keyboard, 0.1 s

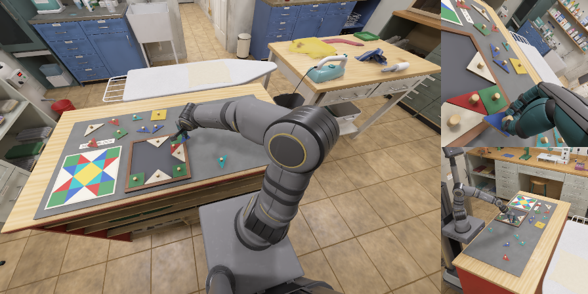R -157 502 423, -1 100 1, -56 -1 83, 7, tips 13 28 105, 18 47 106, 4 48 105. Base. Head -14 54. Camera 574, 0 81 58, 100 0 0

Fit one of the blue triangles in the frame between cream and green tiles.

> a13 f1 s2 e4 x7
